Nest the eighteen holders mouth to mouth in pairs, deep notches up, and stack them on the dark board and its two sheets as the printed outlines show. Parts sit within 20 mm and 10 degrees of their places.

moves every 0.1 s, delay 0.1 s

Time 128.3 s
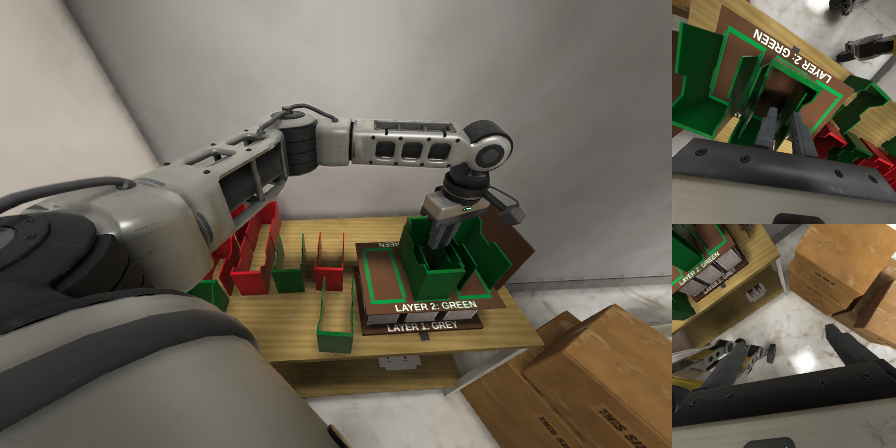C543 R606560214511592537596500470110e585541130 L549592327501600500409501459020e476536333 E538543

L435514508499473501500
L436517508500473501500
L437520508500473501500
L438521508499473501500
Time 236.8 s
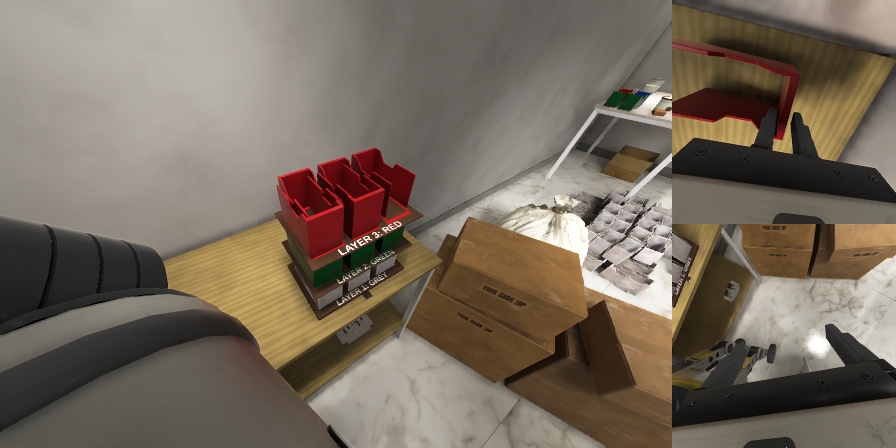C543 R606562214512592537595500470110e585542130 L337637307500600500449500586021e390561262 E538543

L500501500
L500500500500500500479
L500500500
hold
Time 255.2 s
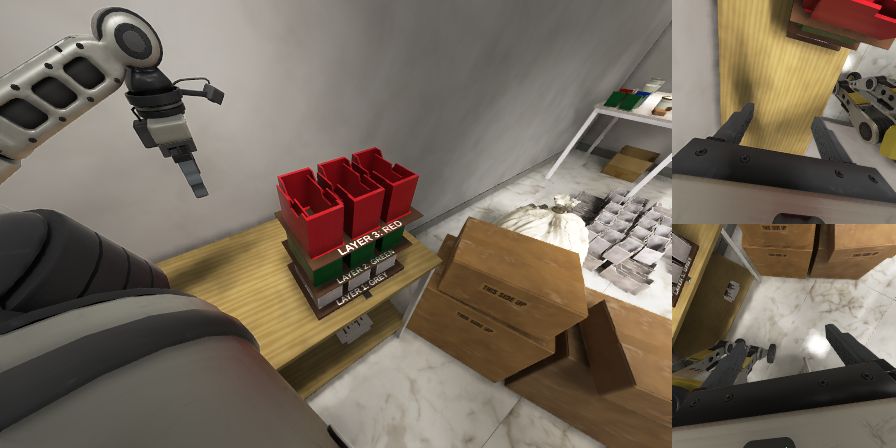C543 R606561214512592537595500470110e585542130 L433561339500600500553500415080e389535290 E538543

hold
hold
hold
hold
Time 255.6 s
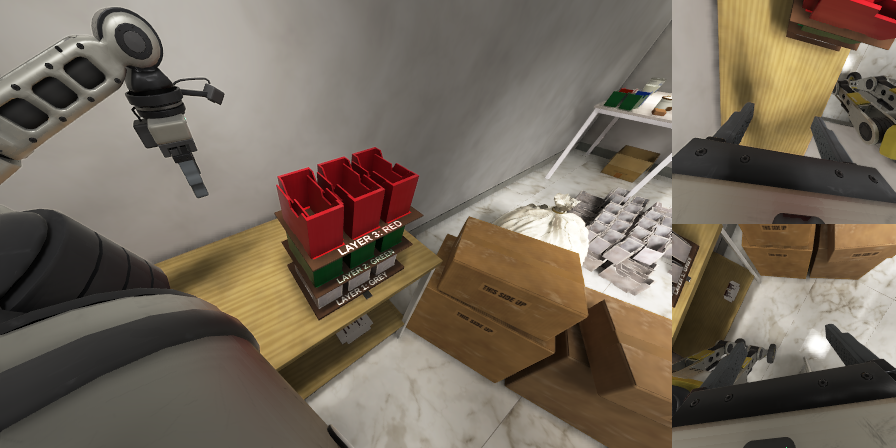C543 R606561214512592537595500470110e585542130 L433561339500600500553500415080e389535290 E538543

done
